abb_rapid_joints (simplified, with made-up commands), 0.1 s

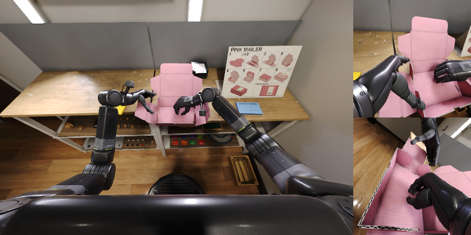R joints 41 21 -43 82 73 -63 -46, 495 -22 20, 5 19 -98, 22 96 19, 11, tips 15 34 124, 21 60 125, 4 60 125, -12 61 122, -28 63 109. L joints 21 12 -3 103 43 -79 32, 507 125 96, -4 -70 -71, -99 -4 10, 96, tips 15 25 116, 21 -118 118, 4 -119 117, -13 -120 114, -28 -115 94. Torso joints 308. Base. Head 0 54. Camera 76 0 587, 56 0 -83, 0 -100 0
T_ROB_R: MoveAbsJ [40.9,21.0,-43.2,81.7,72.9,-63.2,-46.3], v10, fine, tool0;
T_ROB_R: g_MoveTo 11.2;
T_ROB_R: Set_thumb [15.4,34.0,123.9];
T_ROB_R: Set_index [21.1,60.1,125.4];
T_ROB_R: Set_middle [4.3,60.3,125.4];
T_ROB_R: Set_ring [-12.3,60.8,121.7];
T_ROB_R: Set_little [-27.7,63.1,109.0];
T_ROB_L: MoveAbsJ [21.4,12.4,-2.8,103.1,43.3,-78.8,32.0], v10, fine, tool0;
T_ROB_L: g_MoveTo 96.0;
T_ROB_L: Set_thumb [15.3,25.1,115.7];
T_ROB_L: Set_index [20.9,-118.1,118.5];
T_ROB_L: Set_middle [3.9,-119.2,117.3];
T_ROB_L: Set_ring [-13.0,-119.7,114.1];
T_ROB_L: Set_little [-27.7,-114.9,94.3];
Set_torso [307.8];
Set_base [0.0,0.0,0.0];
Set_head [-0.1,54.1];

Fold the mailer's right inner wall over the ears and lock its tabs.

T_ROB_R: MoveAbsJ [40.1,20.8,-43.3,80.5,73.0,-62.4,-47.7], v100, fine, tool0;
T_ROB_R: g_MoveTo 20.2;
T_ROB_R: Set_thumb [13.4,25.0,125.9];
T_ROB_R: Set_index [21.1,60.5,125.3];
T_ROB_R: Set_middle [4.3,60.4,125.4];
T_ROB_R: Set_ring [-12.3,61.4,121.9];
T_ROB_R: Set_little [-27.8,63.1,109.0];
T_ROB_L: MoveAbsJ [21.5,11.9,-2.6,102.4,43.4,-78.5,32.4], v40, fine, tool0;
T_ROB_L: Set_thumb [15.1,25.6,115.8];
T_ROB_L: Set_index [21.0,-122.0,115.1];
T_ROB_L: Set_middle [4.0,-119.8,117.4];
T_ROB_L: Set_ring [-12.9,-119.9,114.0];
T_ROB_L: Set_little [-27.8,-116.2,92.9];
Set_base [0.1,0.0,0.0];
